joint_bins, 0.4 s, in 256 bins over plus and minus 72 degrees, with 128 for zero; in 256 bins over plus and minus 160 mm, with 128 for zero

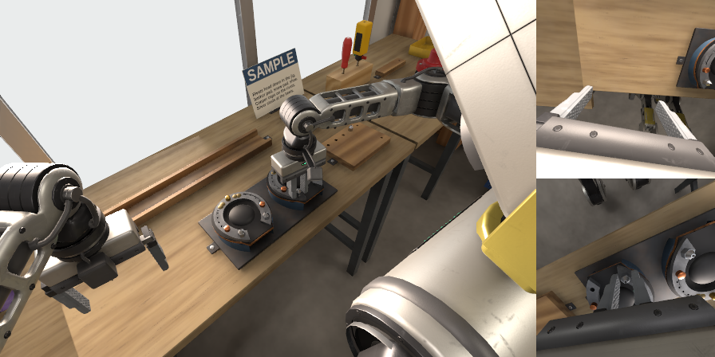R joints 80 22 -83 99 -99 94 81, 417 -43 69, 0 0 -100, 8 100 0, 22. L joints 98 78 -85 117 -83 101 -142, 361 343 167, 0 0 -100, -3 -100 0, 110. Torso joints 405. Base. Camera 62 246 582, 60 -35 -72, -56 -83 -6

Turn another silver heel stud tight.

131 128 125 128 130 126 52 50 128 128 128 128 128 128 128 255 128 128 128 128
